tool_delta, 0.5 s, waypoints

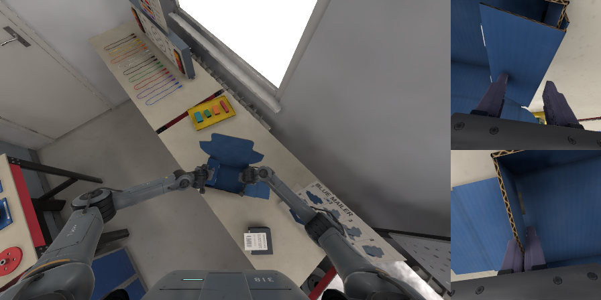R 123 935 158, 2 100 5, -97 0 24, 6. L -103 877 219, 11 88 46, -97 0 23, 54. Base. Head 0 69. Camera 966, 0 93 36, 100 0 0

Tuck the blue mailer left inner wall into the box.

R500500513500500500494 L501501500500500500499 B500500499
